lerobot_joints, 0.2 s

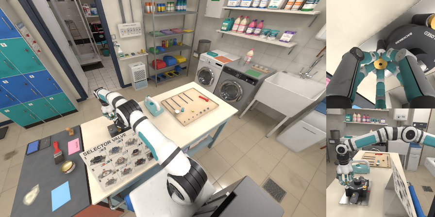R joints -12 67 42 -1 71 -169, 781 149 128, 0 -2 -100, -100 -2 0, 21, tips 0 -19 146, 17 -6 146, 11 15 145, -11 15 146, -17 -6 145. Torso joints 767. Base. Head -33 44. Camera 13 143 856, 59 -39 -70, -55 -83 0
{"j1.pos": -11.9, "j2.pos": 66.7, "j3.pos": 42.4, "j4.pos": -1.1, "j5.pos": 71.0, "j6.pos": -168.9, "grip.pos": 14, "thumb_x.pos": 0.0, "thumb_y.pos": -18.8, "thumb_z.pos": 145.5, "index_x.pos": 16.7, "index_y.pos": -5.8, "index_z.pos": 145.6, "middle_x.pos": 10.5, "middle_y.pos": 15.2, "middle_z.pos": 144.8, "ring_x.pos": -11.2, "ring_y.pos": 14.9, "ring_z.pos": 145.5, "little_x.pos": -17.4, "little_y.pos": -5.8, "little_z.pos": 144.7, "t1.pos": 766.5, "forward.pos": 0.0, "left.pos": 0.0, "turn_left.pos": 0.0, "pan.pos": -33.5, "tilt.pos": 44.5}

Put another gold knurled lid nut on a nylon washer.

{"j1.pos": -11.8, "j2.pos": 66.9, "j3.pos": 42.7, "j4.pos": -0.8, "j5.pos": 70.3, "j6.pos": -169.1, "grip.pos": 4, "thumb_x.pos": 0.0, "thumb_y.pos": -2.8, "thumb_z.pos": 136.4, "index_x.pos": -4.3, "index_y.pos": 1.2, "index_z.pos": 131.7, "middle_x.pos": 1.5, "middle_y.pos": -1.7, "middle_z.pos": 133.8, "ring_x.pos": 0.1, "ring_y.pos": -4.8, "ring_z.pos": 131.5, "little_x.pos": -0.4, "little_y.pos": -0.5, "little_z.pos": 134.7, "t1.pos": 766.6, "forward.pos": -0.1, "left.pos": -0.2, "turn_left.pos": 0.0, "pan.pos": -33.5, "tilt.pos": 44.5}
